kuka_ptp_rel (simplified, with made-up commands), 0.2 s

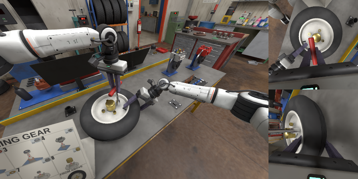R joints 73 29 -92 77 -61 51 24, 497 18 877, -9 70 -71, 9 -71 -70, 94. L joints 105 22 -98 81 -77 90 -143, 513 100 1032, 0 2 -100, 35 94 2, 21. Torso joints 391. Base. Head 0 43. Camera 153 0 1366, 73 0 -68, 0 -100 0

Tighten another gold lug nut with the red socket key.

R: PTP_REL {A1 -0.16, A2 -0.05, A3 -0.01, A4 -0.13, A5 -0.02, A6 -0.07, A7 -0.15}
R: GRIP(84.1)
L: PTP_REL {A1 -0.43, A2 -0.30, A3 0.39, A4 -0.13, A5 -0.68, A6 0.44, A7 -13.27}
L: GRIP(0.0)
SET_torso({t1 1.5})
